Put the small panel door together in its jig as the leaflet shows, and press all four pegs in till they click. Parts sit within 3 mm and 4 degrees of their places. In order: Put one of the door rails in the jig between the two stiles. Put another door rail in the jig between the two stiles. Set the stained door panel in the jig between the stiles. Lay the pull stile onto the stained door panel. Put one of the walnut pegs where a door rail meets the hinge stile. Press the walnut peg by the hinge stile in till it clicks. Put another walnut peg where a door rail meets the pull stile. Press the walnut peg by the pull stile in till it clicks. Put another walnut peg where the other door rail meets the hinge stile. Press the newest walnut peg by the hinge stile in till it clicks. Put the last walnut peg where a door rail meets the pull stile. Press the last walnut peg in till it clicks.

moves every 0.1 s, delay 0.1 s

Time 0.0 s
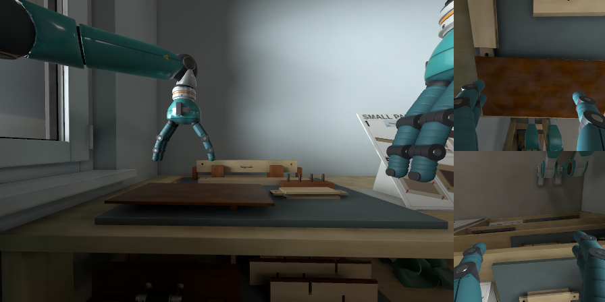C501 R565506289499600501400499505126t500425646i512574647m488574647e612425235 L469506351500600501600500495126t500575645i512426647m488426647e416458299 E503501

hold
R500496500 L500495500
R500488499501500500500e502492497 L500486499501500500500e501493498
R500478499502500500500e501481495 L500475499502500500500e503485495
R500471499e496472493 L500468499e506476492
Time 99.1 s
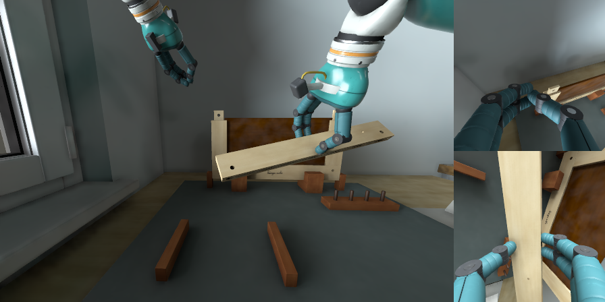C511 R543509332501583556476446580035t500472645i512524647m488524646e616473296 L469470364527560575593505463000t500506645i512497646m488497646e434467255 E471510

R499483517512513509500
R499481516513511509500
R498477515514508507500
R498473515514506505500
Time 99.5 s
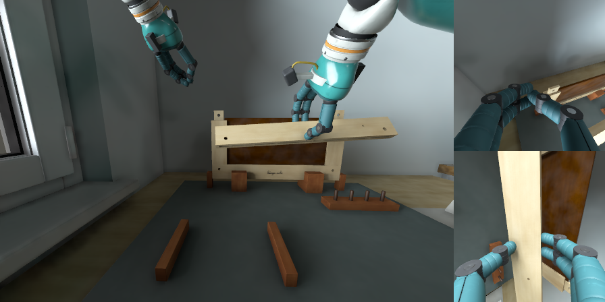C511 R543502339501573569496431573035t500472645i512524647m488524646e616474296 L469470364527560575593505463000t500506645i512497646m488497646e434467255 E471510

R497471514513503503500
R497470514513501501500
R496470513513501500500t500517494i500490497
R496471514514500499500
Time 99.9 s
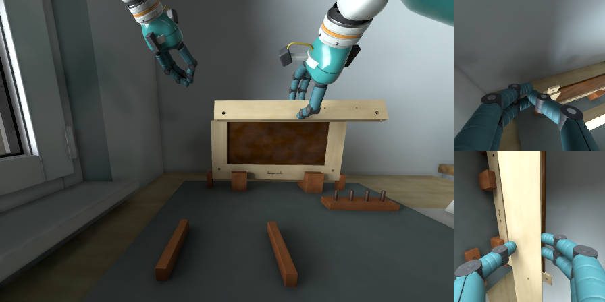C511 R542489346502558582501418558035t500472645i512524647m488524646e614473298 L469470364527560575593505463000t500506645i512497646m488497646e434467255 E471510

R495473517515500499500
R495476520516500499500
R495485524517500500500
R495495527517500500500
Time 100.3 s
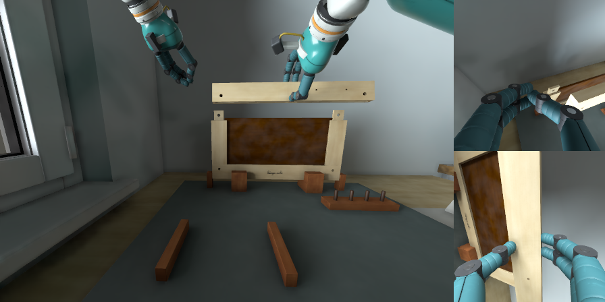C511 R539477356503535594501406535035t500471645i512524646m488524646e610474301 L469470364527560575593505463000t500506645i512497646m488497646e434467255 E471510

R496502527512500499500
R497504524507500499500
R498505518t500516496i500488497m500489497
R498505513
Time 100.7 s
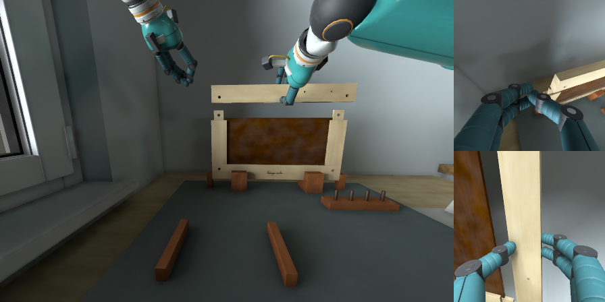C511 R538479366503523597500403523035t500471645i512523646m488523646e609479302 L469470364527560575593505463000t500506645i512497646m488497646e434467255 E471510

R499503507
hold
hold
hold
hold
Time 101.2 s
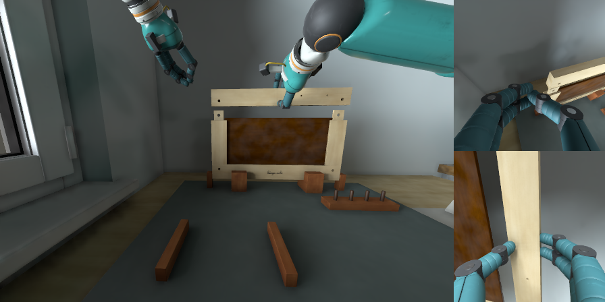C511 R537480368503523597500403523034t500470646i512522646m488522646e609480302 L469470364527560575593505463000t500506645i512497646m488497646e434467255 E471510

hold
R500500499
R500502499
R499504500
R499505500
R499504499
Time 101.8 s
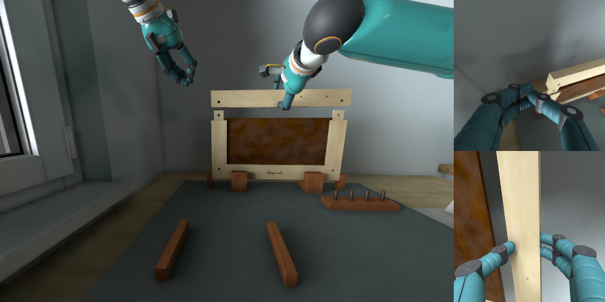C511 R537481368503523597500403523034t500470646i512522646m488522646e608481302 L469470364527560575593505463000t500506645i512497646m488497646e434467255 E471510

R500503499
R500503499
R500502500e501497499
R500502500
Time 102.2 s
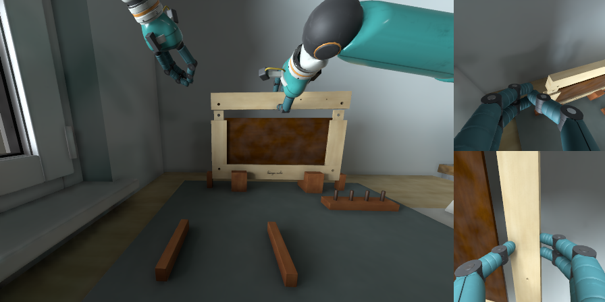C511 R537483368503524597500403524034t500470646i512522646m488522646e609481302 L469470364527560575593505463000t500506645i512497646m488497646e434468255 E471510

R500502500500500501500
R500506500
R500505500
R500505499
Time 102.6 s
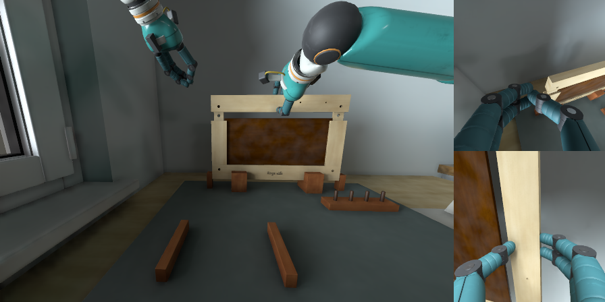C511 R537485368503524597501403524034t500470646i512522646m488522646e609481302 L469470364527560575593505463000t500506645i512497646m488497646e434468255 E471510

R500504499
R500504500
R500505500
R500506500
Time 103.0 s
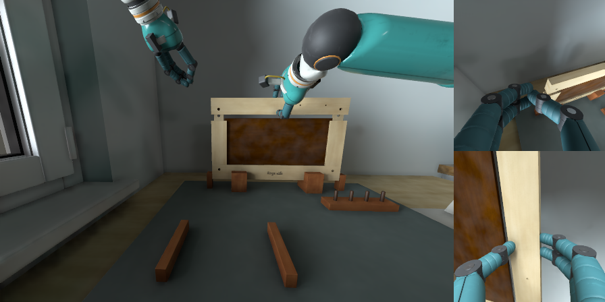C511 R537487368503524597501403524034t500470646i512522646m488522646e609482302 L469470364527560575593505463000t500506645i512497646m488497646e434468255 E471510

R500505500
R500505499
R500505499
R500505500
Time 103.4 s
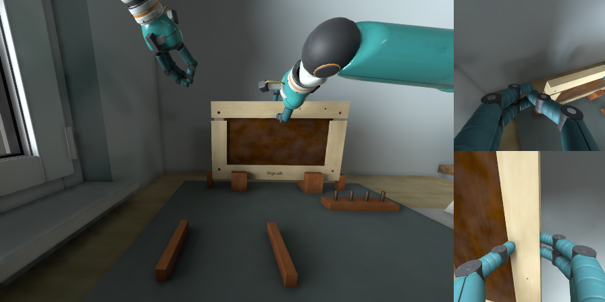C511 R537490368503524597501403524034t500470646i512522646m488522646e609484302 L469470364527560575593505463000t500506645i512497646m488497646e434468255 E471510

R500505500
hold
hold
R500500500t500514496i500491498m500491498
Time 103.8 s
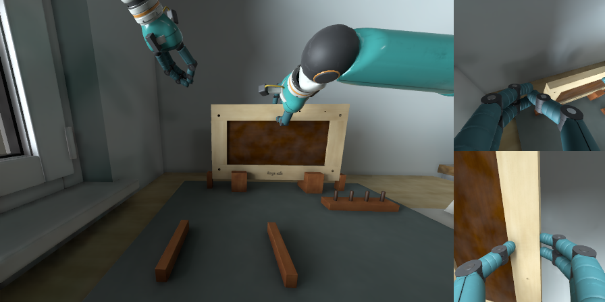C511 R537491368503524597501403524035t500470646i512522647m488522646e609484302 L469470364527560575593505463000t500506645i512497646m488497646e434468255 E471510

Rt500506499i500496499m500496499
Rt500499500i500501500m500501500
Rt500498500i500502500m500502500
Rt500497500i500503500m500503500
R500501500t500495500i500504500m500504500
Rt500491500i500512500m500511500
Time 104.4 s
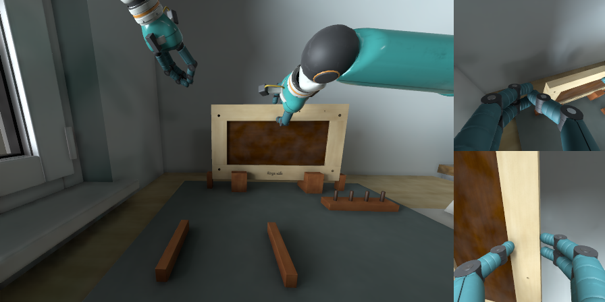C511 R537491368503524597501403524040t500467646i512525647m488525646e609484302 L469470364527560575593505463000t500506645i512497646m488497646e434468255 E471510

Rt500493500
Rm500508500
Rt500501500
hold
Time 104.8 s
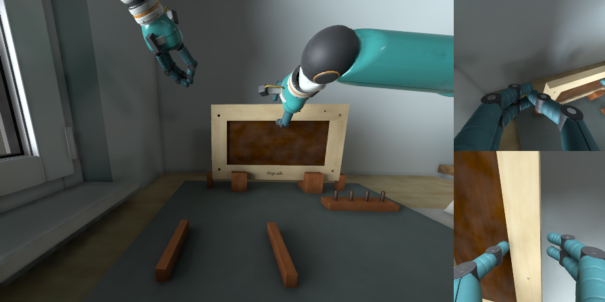C511 R537491368503524597501403524057t500461646i512535647m488535646e609485302 L469470364527560575593505463000t500506645i512497646m488497646e434468255 E471510

R499499495
R499499489
R497498483499500499500
R494498479499499498500t500503499i500498500m500498500
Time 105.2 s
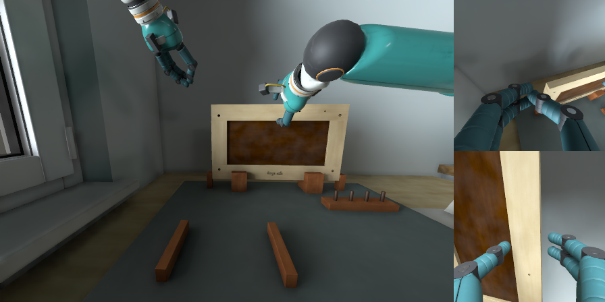C511 R537491363503524597500403524055t500463646i512536647m488535646e609485302 L469470364527560575593505463000t500506645i512497646m488497646e434468255 E471510

R484496477497498497500t500511499i500489500m500489500
R475495475494497495500t500512500i500488500m500488500e473504518
R467494474492497494500t500512500i500488500m500488500e462503523
R463494473492496493500t500505500i500496500m500496500e454501524
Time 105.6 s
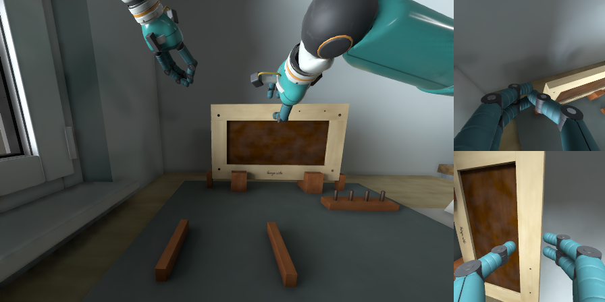C511 R529489354501530595494405530036t500473645i512527647m488526646e603485306 L469470364527560575593505463000t500506645i512497646m488497646e434467255 E471510

R465492474493496494500t500509497i500493498m500493498e459480520
R469496477493496494500t500505500i500495500m500495500e468456514
R474494481494497495500e474448508
R479496484494498496500t500501500i500499500m500499500e477458503
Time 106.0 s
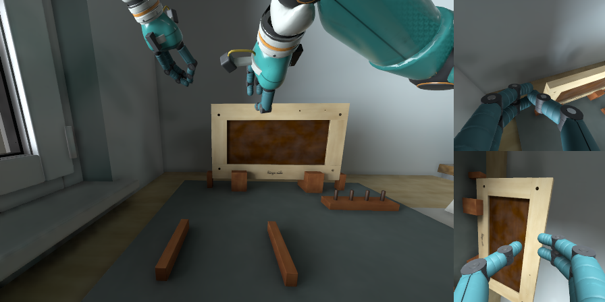C511 R513486342499540592482410539021t500481645i512519646m488519646e583471315 L469470364527560575593505463000t500506645i512497646m488497646e434467255 E471510

R484497488495498497500t500513495i500490497m500490497e482472501
R491498494t500502500i500498500m500498500e491486500
Rt500508498i500494499m500494499
Rt500493503i500504502m500504502
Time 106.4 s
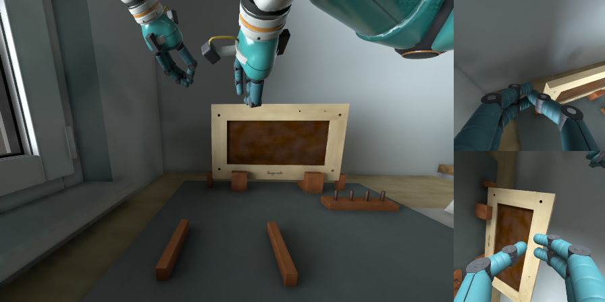C511 R509486339499544590479412543010t500487643i512515645m488514645e578464315 L469470364527560575593505463000t500506645i512497646m488497646e434468255 E471510

hold
B499499498
B497496490
B493490477
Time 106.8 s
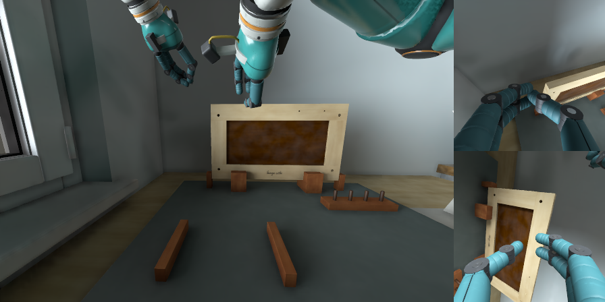C511 R509486339499544590479412543018t500482645i512518647m488517647e578464315 L469470364527560575593505463000t500506645i512497646m488497646e434468255 E471510

Rm500501500 B488484462
B483480450
B480476440
B477473433
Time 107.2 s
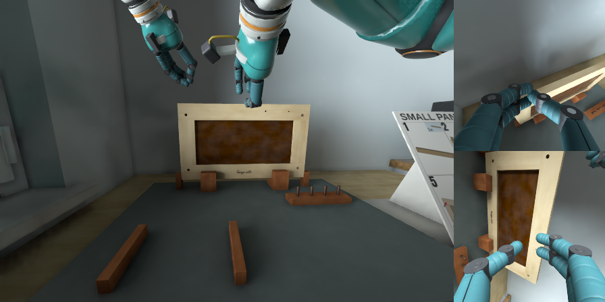C511 R509486339499544590479412543019t500481645i512518647m488518647e579464315 L469470364527560575593505463000t500506645i512497646m488497646e434467255 E471510

B475471428
B475471426
B476471427
B477472430
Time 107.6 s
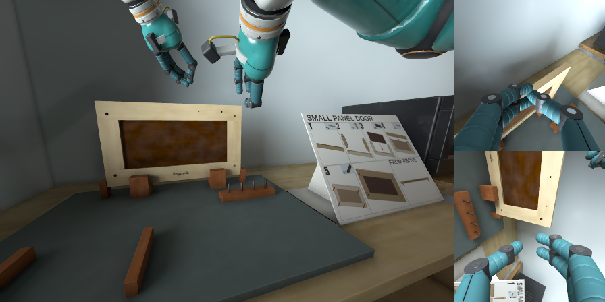C511 R509486339498544590479412543019t500481645i512518647m488518647e573464317 L469470364527560575593505463000t500506645i512497646m488497646e430467253 E471510

R499500499 B479475437
B481478445
B485482456
B490487469
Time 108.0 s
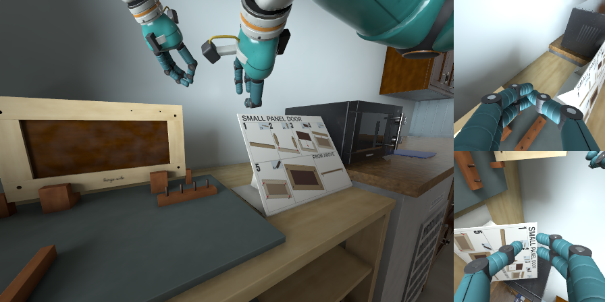C511 R509486339498544590479412543019t500481645i512518647m488518647e578464315 L469470364527560575593505463000t500506645i512497646m488497646e434467255 E471510

B495493483
hold
hold
hold
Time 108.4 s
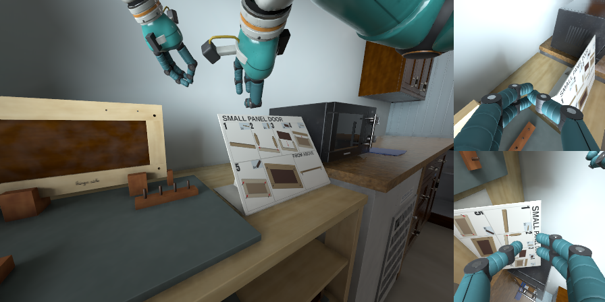C511 R509486339498544590479412543019t500481645i512518647m488518647e579464315 L469470364527560575593505463000t500506645i512497646m488497646e434467255 E471510

hold
hold
hold
hold
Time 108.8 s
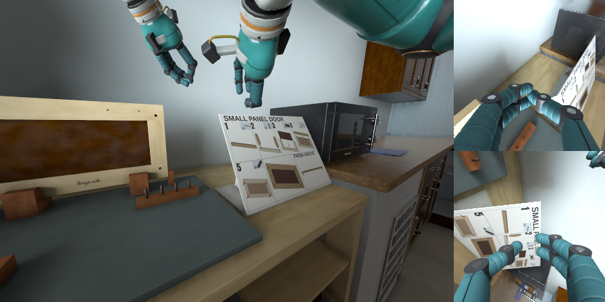C511 R509486339498544590479412543019t500481645i512518647m488518647e578464315 L469470364527560575593505463000t500506645i512497646m488497646e434468255 E471510

hold
E507500
E530500
E562500
E591500
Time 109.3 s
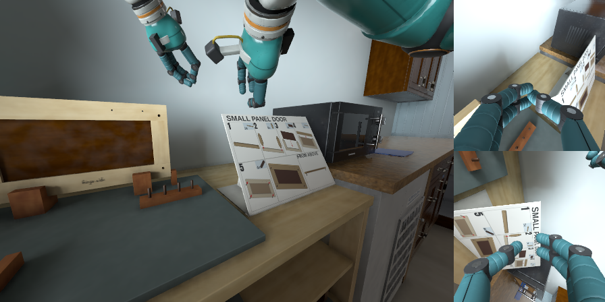C511 R516486338504544590482412544019t500481645i512518647m488518647e584464310 L478470365532560573590505457000t500506645i512497646m488497646e436468259 E474510

E603500
E595500
E567500
hold
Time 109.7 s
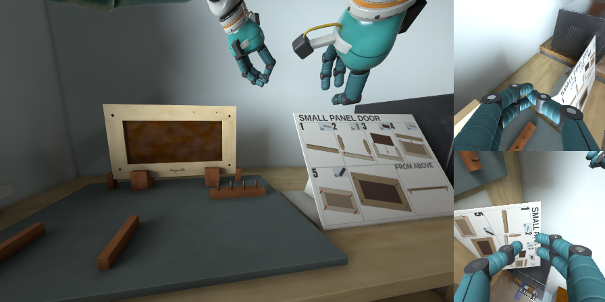C511 R556486324536544582499412548019t500481645i512518647m488518647e609464273 L530470363556560557569505427000t500506645i512497646m488497646e453468279 E495510

hold
hold
hold
hold
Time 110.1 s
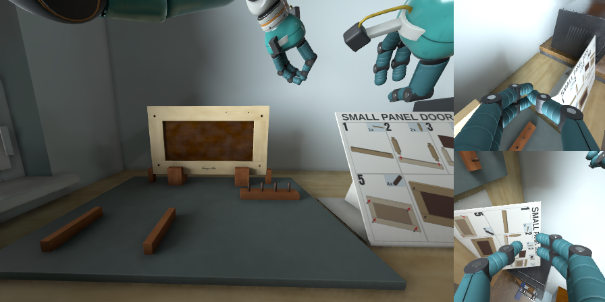C511 R568486316546544577505412547019t500481645i512518647m488518647e614464259 L547470358563560549559505419000t500506645i512497646m488497646e460468285 E503510

hold
R495503502497499500500m500499500e496495503 L491509500499502501500
R488507504495498499500e491490507 L481519499499504502500
R482512507494497499500e485487510 L470529499498505503500
R478514509493497499500e482485512 L464534499498506504500
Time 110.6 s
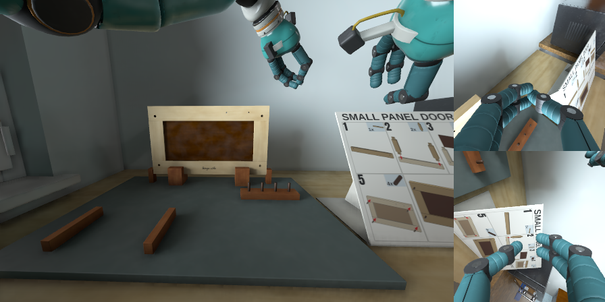C511 R564488317545547576503414552019t500481645i512518647m488517647e611461261 L542475358563562546556505417000t500506645i512497646m488497646e452474287 E503510

R478517511493498499500e479486514 L462539499498508504500
R480517512493498499500e479485512 L462539498497508504500
R481518513493497499500e480485510 L462538499497507505500
R483519514493497499500e482492510 L462538499497508505500
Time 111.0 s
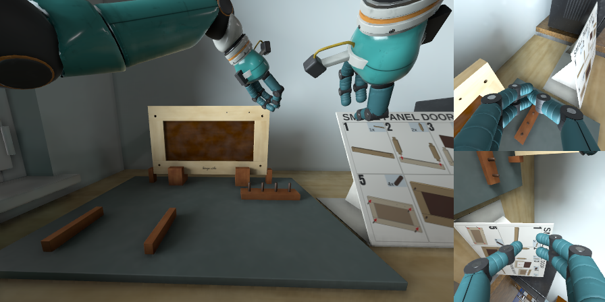C511 R555496322544554572500420560019t500481645i512518647m488517647e601454266 L526492357564567538546505412000t500506645i512497646m488497646e438485287 E503510

R486521515493497500500e485502511 L462540498497508504500
R488521516494497500500 L462538499497507504500
R490521517494497499500 L463539499497507505500
R492520518494497499500 L463537499498508505500
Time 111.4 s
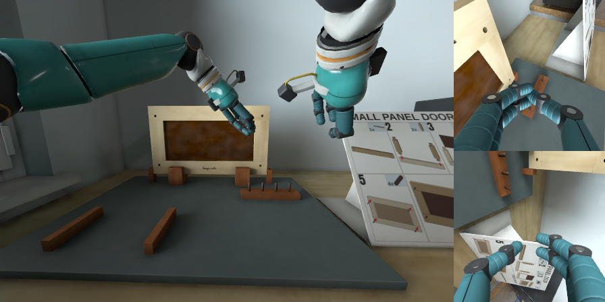C511 R549505328542560568496426568019t500481645i512518647m488517647e595456271 L509509356563573528536504407000t500506645i512497646m488497646e427494285 E503510

R494521519493498500500 L462539498498508505500
R496522520493498500500 L461539499497507504500
R498522520494497499500 L462539499497507504500
R499521520494497499500 L464537499498507504500
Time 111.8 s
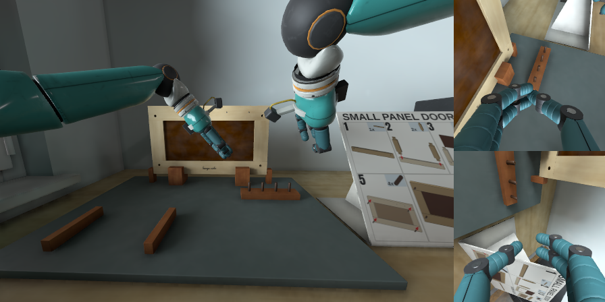C511 R547513336541566563494433574019t500481645i512518647m488517647e592461274 L494524355561577519526503404000t500506645i512497646m488497646e421500283 E503510

R499521520494497499500 L468535498498506504500
R499521521494497499500 L474532499498505504500
R499521521494497499500 L482530500
R499521520493497499500 L490527500499502501500
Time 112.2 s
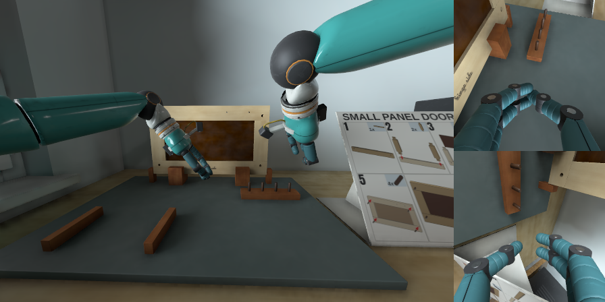C511 R546523346539571558489441580019t500481645i512518647m488517647e587467277 L479541354557581511517501401000t500506645i512497646m488497646e416505280 E503510

R499521519493497500500 L495524499
R499519517494498500500 L498518500
R499516512494498499500 L500514500500500501500
R499513508494497499500 L500511500
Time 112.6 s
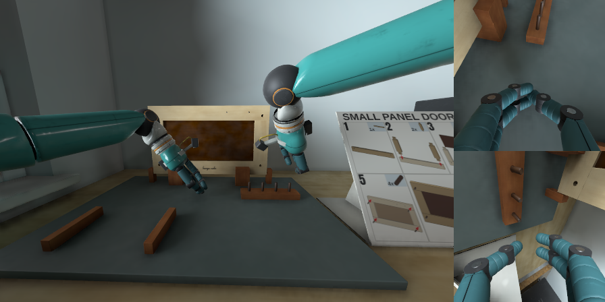C511 R546532353538577552486450585019t500481645i512518647m488517647e581472280 L477550354557582509515501401000t500506645i512497646m488497646e417508279 E503510

R500512505494497499500 L500509500
R500512503494497499500 L500512499
R500510502495498499500 L499514499
R500507501496499500500 L499516498
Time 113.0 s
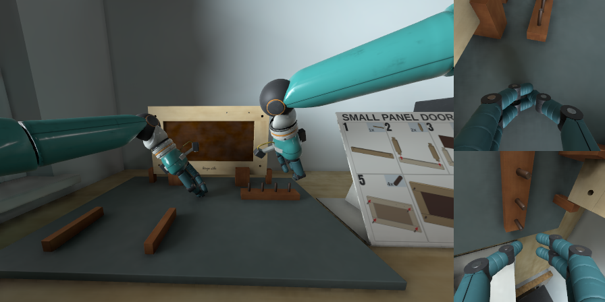C511 R546538355538580546481458589019t500481645i512518647m488517647e578475281 L478552355557581510515502401000t500506645i512497646m488499644e418509279 E503510

R500503501497499500500 L499516498t500498499
R500500502 L499516497
Lt500499499
hold
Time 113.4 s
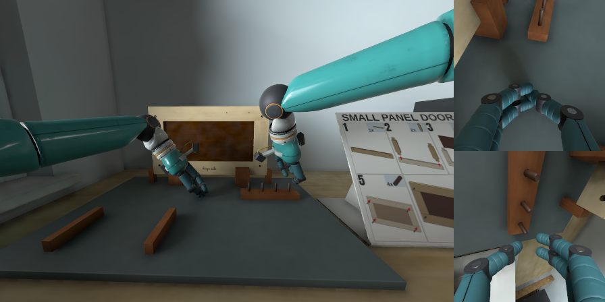C511 R546540355537582544480461590019t500481645i512518647m488517647e578476281 L478552355557581510515502401000t500506645i512497646m488500643e418509279 E503510

Lm500498503
hold
R500497502
R500496503 Lm500497503
R500496503 Lt500499500
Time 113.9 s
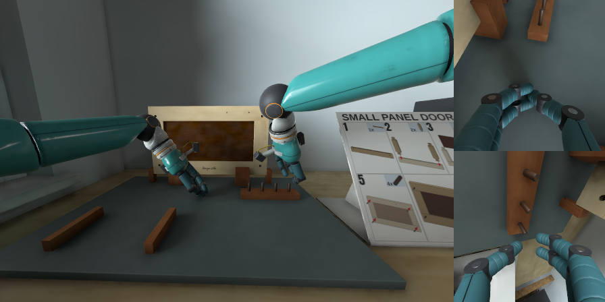C511 R546539356537582544480461590019t500481645i512518647m488517647e578475281 L478552355557581511515502401000t500507644i512498646m488500643e418509279 E503510

hold
hold
hold
R499503501
R499507501501501499500i500499500
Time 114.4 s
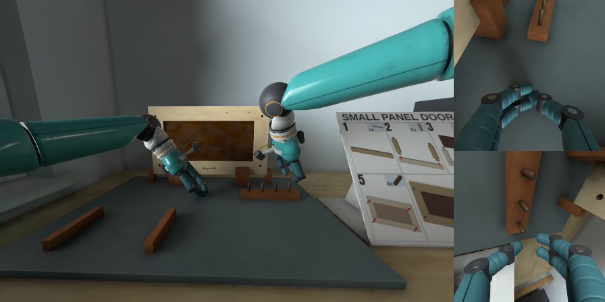C511 R545539356537582544480461590019t500481645i512518647m488517647e578475281 L478552355557581511515502401000t500507645i512498646m488500643e418509279 E503510

R499511501t500505499i500496499m500496499 Lt500500499m500497503
R499513501t500502500i500498500m500498500
R500512501t500506498i500495499m500495499
R500509501t500500501i500500501m500500501
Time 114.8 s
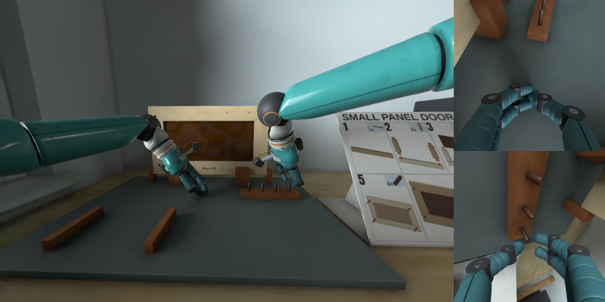C511 R545544356538581544480461590013t500484645i512515646m488515646e577479282 L478552355557581511515502401000t500507644i512498646m488500642e418509279 E503510

R499504501
Rt500498501i500501500
Rm500501500
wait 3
R500501501 Lm500496503
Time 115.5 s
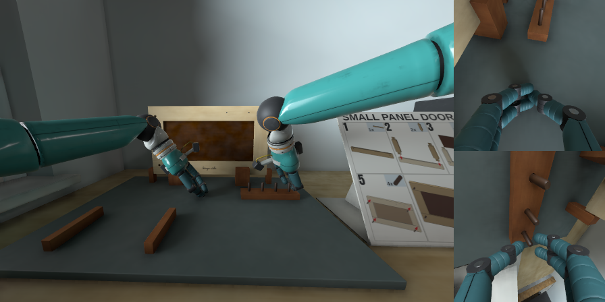C511 R545545356538581544480460590014t500484645i512515646m488515647e577479282 L478552355557581511515502401000t500507644i512498646m488500642e418509279 E503510

R500503501
hold
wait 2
R500500501
R501500501500499501500
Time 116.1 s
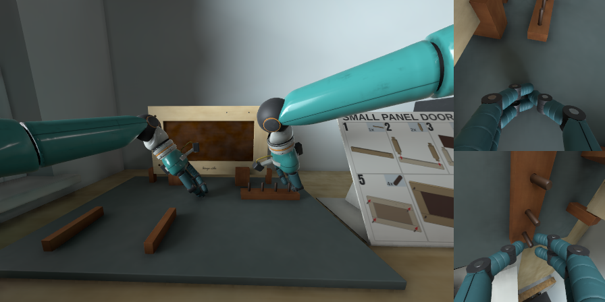C511 R545546356538581544480460590014t500484645i512515646m488515647e577479282 L478552355557581510515502401000t500507644i512498646m488499642e418509279 E503510

hold
hold
hold
hold
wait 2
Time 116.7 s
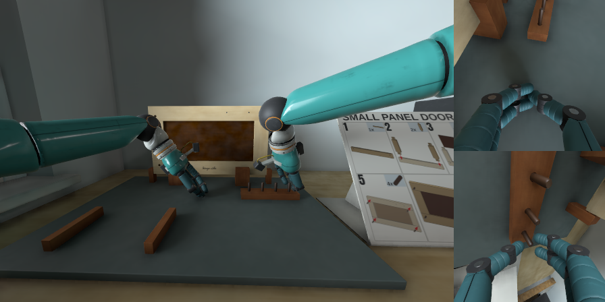C511 R545545356537581545480460589014t500484645i512515646m488515647e578479281 L478552355557581510515502401000t500507644i512498646m488499642e418509279 E503510

hold
Rt500505500i500496500m500495500
R499501501
Rt500505500i500496500m500495500
Rt500505500i500495500m500494500
R500501501t500505500m500494500
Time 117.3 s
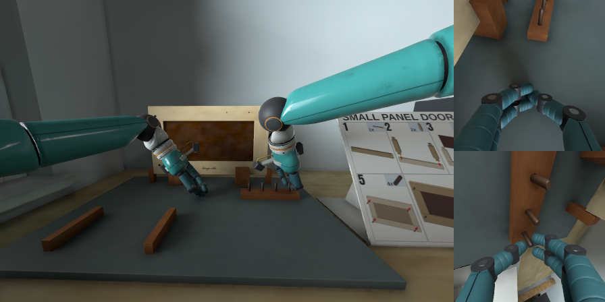C511 R545545356537581545480460589004t500489646i512511646m488510647e577479281 L478552355557581510515502401000t500507644i512498646m488499642e418509279 E503510

Rt500505500i500495500m500494500
Rt500502499i500498499m500498499
Rt500506496i500494497m500497497
Rt500510494i500491495m500494496
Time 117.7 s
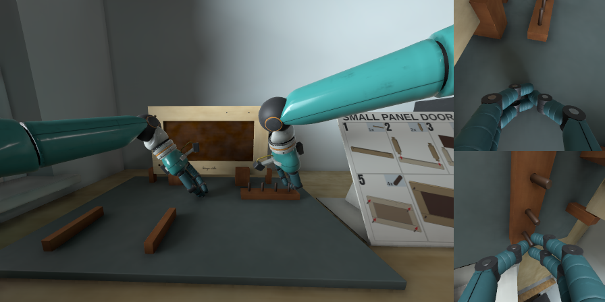C511 R545545356537581545480460589000t500491646i512510647m488505646e577479281 L478552355557581510515502401000t500507644i512498646m488499642e418509279 E503510

hold
Rt500509496i500490496m500495498
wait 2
R500493501
R500486501501501501500
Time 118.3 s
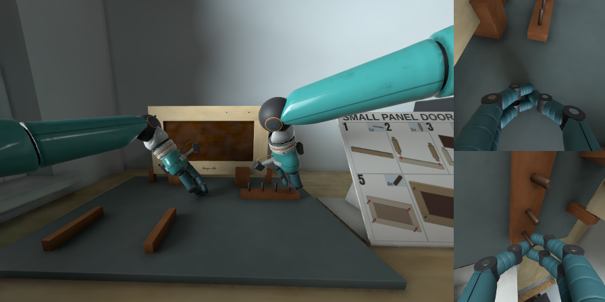C511 R545545356537581545480460590000t500493644i512510646m488502644e578479281 L478552355557581510515502401000t500507644i512498646m488499642e418509279 E503510

R500485501504505505500
R500490501507510509500
R500493501508512511500e509497497
R500494501508512511500e509497497
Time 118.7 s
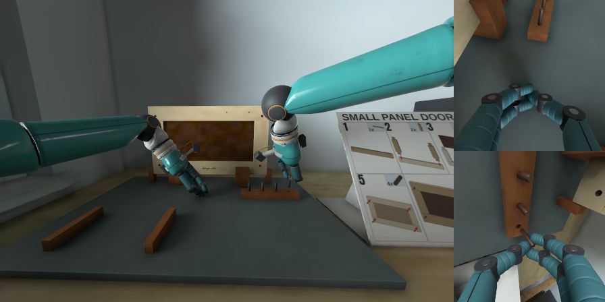C511 R545539356534581547493452588000t500493644i512510646m488502644e581477280 L478552355557581510515502401000t500507644i512498646m488499642e418509279 E503510

R499493501508512511500
R497495501508512511500
R496494502509512511500
R495495502509512512500
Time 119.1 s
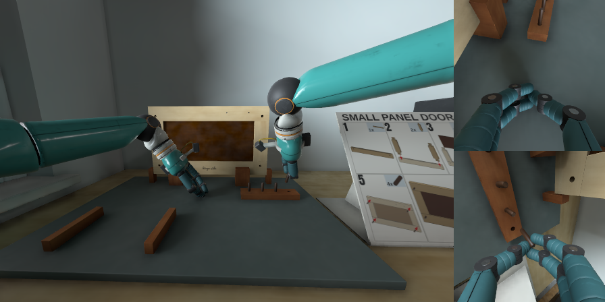C511 R545537356530581551514444581000t500493644i512510646m488502644e584477279 L478552355557581510515502401000t500507644i512498646m488499642e418509279 E503510

R492496502508512512500
R490496502508512511500
R489497503508512511500i500489496
R489498504508512511500
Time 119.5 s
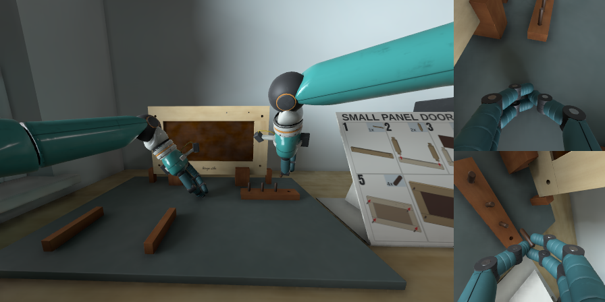C511 R541534356526579556539439569000t500493644i512510646m488502644e585478279 L478552355557581510515502401000t500507644i512498646m488499642e418509279 E503510

R488499504509512511500
R487501504509512511500e495506501
R488503505508512512500e495507501
R489504506508512512500e494509501
